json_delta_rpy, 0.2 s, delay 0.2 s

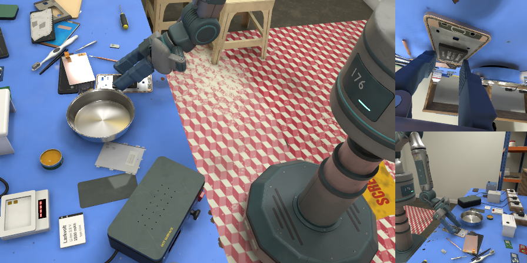R 693 -218 25, 77 -1 -64, 8 99 8, 51. Camera 744 438 643, -25 -58 -77, -96 28 10

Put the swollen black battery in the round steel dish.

{"arm": {"position": {"x": -0.7, "y": -1.6, "z": -0.9}, "grip": 0.42}}
